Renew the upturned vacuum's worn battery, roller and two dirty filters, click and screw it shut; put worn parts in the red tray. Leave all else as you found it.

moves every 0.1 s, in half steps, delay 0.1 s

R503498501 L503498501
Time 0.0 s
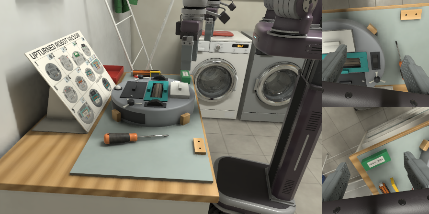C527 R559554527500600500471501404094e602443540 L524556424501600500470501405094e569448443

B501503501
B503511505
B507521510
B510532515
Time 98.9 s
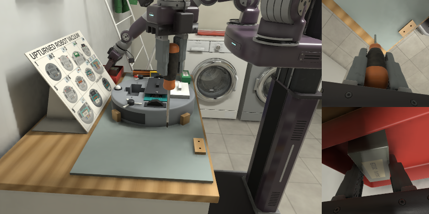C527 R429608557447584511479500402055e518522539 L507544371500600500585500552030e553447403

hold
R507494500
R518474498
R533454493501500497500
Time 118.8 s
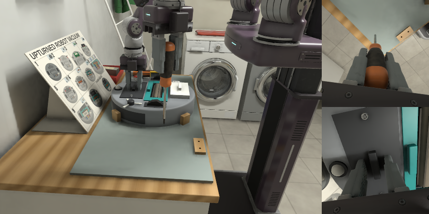C527 R478593459500600500600500495032e526493487 L503544380501600500580500560030e551446408

R502472503 L457500615501470502500
R504448509 L457500618503468501500
R514442544 L458498617503468501500
R525454586 L458498617501470502500
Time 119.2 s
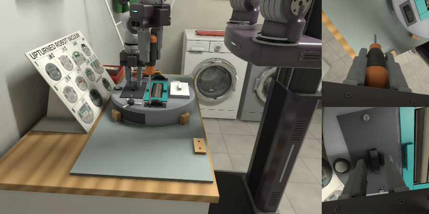C527 R478586461500600500600500496032e528485489 L493545404501600500565499576030e546446419

R530466614 L457498618501470502500
R531476623 L456500616501470502500
R531482623 L456502616503470501500
R531484623 L458508608503470501500
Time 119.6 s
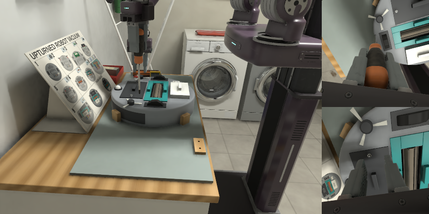C527 R483580484500600499600500495032e531472503 L483545428501600499546500589030e539450429

R531484623 L470526579501478502500
R531482623 L484540546501488502500
R533482622 L496528519
R533482619 L500510504501498502500
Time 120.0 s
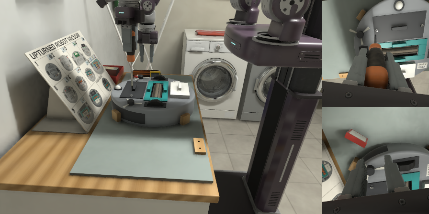C527 R488577510500600499600500496032e534465518 L477551442501600500533500594030e534456435

R529484605
R523488588
R515492552
hold
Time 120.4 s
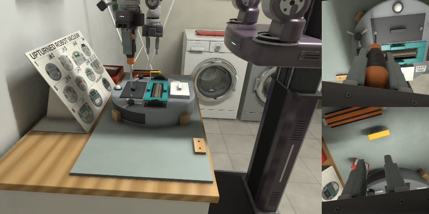C527 R493574531500600499600500495032e537461528 L477552442501600500533500594030e534456435

R501498502
hold
hold
hold
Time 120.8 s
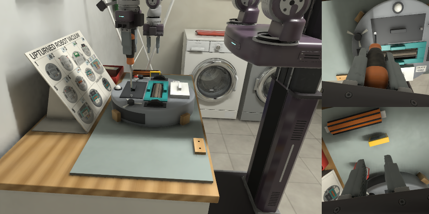C527 R493574532501600500600499495032e537462528 L477552442501600500533500594030e534456435

hold
hold
hold
L502508499
L502516499
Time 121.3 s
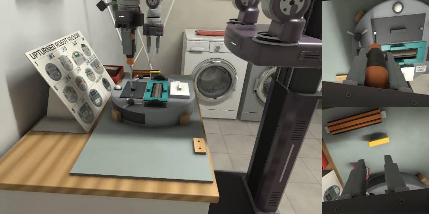C527 R493574532501600500600499495032e537462528 L477553442501600500533500594030e533456435

L502520499
L502516499500508500500
L504508500500550500500
L504502500500592500500
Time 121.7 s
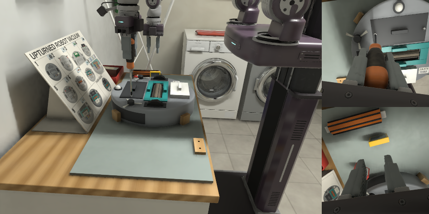C527 R493574532501600500600499495032e537462528 L476556442501600500547500588030e532458435

L504502500500614500500
L503504501500620500500
L504502500500620500500
L504502500500620500500
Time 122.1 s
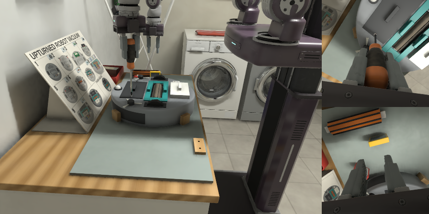C527 R493574532501600500600499495032e537462528 L477556442500600500599500511030e532458435

L504502500500618500500
L504502500500618500500
L504502500500618500500
L504502500499618498500
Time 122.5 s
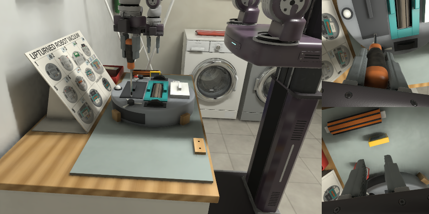C527 R493574532501600500600499495032e537462528 L477556442500600500579500439030e533457435

L504502500499618498500
L504500500500618500500
L503502498500618500500
L503502498499618498500
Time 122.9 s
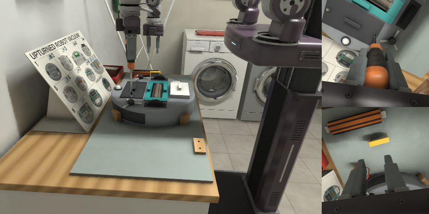C527 R493574532501600500600499495032e537462528 L477556442500600500493500400030e533457435

L503500498499620498500
L503500498500618500500
L503502498500618500500
L502502499500618500500
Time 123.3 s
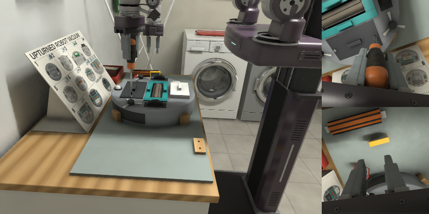C527 R493574532501600500600499495032e537462528 L477556442500600500425500433030e533457435

L502500499497618499500
L502500499497618499500
L502500499500618500500
L502502499500612500500
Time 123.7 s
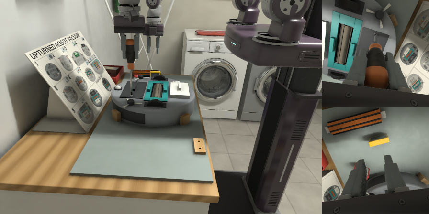C527 R493574532501600500600499495032e537462528 L477556442500600500401500515030e533458435

L502500499500570500500
L502500499500526500500
hold
hold
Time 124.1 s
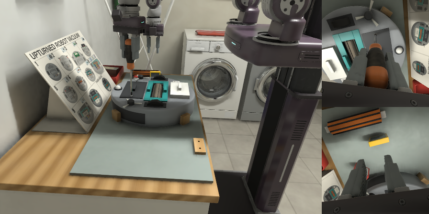C527 R493574532501600500600499495032e537462528 L477556442501600500411500545030e532458435

L503492501
L503484501500490500500
L503486498500450500500
L503494498500406500500
